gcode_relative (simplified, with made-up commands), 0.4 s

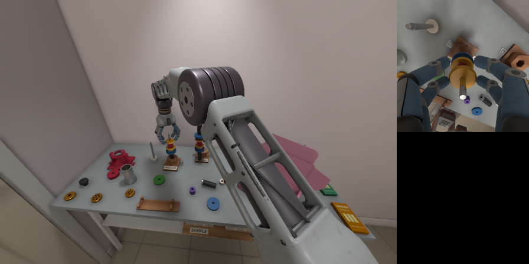R 900 411 953, 1 0 -100, 57 -82 1, 36, tips 19 -27 146, 18 25 146, -18 30 146, -18 -32 146. Base. Camera 317 198 1360, 85 8 -52, 9 -100 0

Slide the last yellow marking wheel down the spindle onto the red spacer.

G91 G1 X-28.0 Y-8.2 Z6.8 A0.9 B0.1 C-1.0 S55.5
M100 (thumb) 0.0 -11.3 1.1
M100 (index) 0.0 13.3 1.1
M100 (middle) 0.0 12.5 0.8
M100 (ring) 0.0 -10.8 1.1
